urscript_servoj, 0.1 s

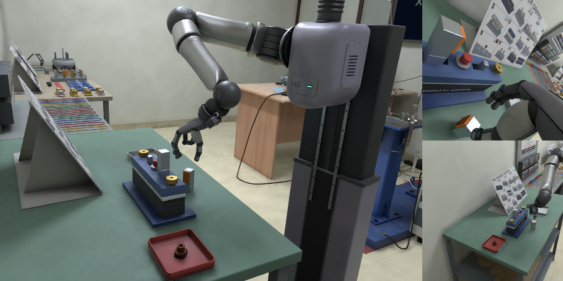R joints 108 39 46 131 62 90 -23, 379 -158 109, 0 0 -100, 48 -88 0, 41, tips 12 13 105, 20 65 106, 5 66 106, -8 34 55. Torso joints 827. Base. Camera 886 547 436, -61 -73 -31, -78 63 5
servoj([1.8788, 0.6807, 0.8010, 2.2937, 1.0752, 1.5756, -0.3970])
rq_move(126)
set_thumb([0.012, 0.013, 0.105])
set_index([0.020, 0.065, 0.106])
set_middle([0.005, 0.066, 0.106])
set_ring([-0.008, 0.034, 0.055])
set_torso([0.827])
set_base([0.000, 0.000, 0.0000])

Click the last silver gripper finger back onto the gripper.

servoj([1.8165, 0.6612, 0.7822, 2.2650, 1.0575, 1.5678, -0.3185])
set_thumb([0.012, 0.012, 0.105])
set_index([0.020, 0.066, 0.106])
